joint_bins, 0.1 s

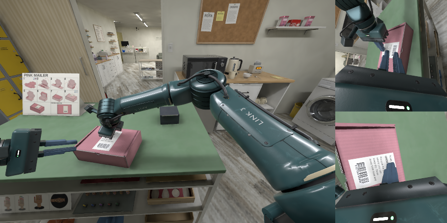R joints 104 0 -111 77 -104 55 17, 575 97 955, 54 20 -82, 80 -41 43, 0. L joints 80 78 -82 115 -51 39 -119, 460 198 1014, 36 -80 -48, -50 27 -82, 12. Torso joints 356. Base. Head -18 31. Camera 115 -28 1307, 81 -26 -52, -31 -95 0

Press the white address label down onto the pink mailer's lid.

129 127 128 132 126 130 134 0 128 129 133 117 136 140 120 28 128 128 128 128 128 128
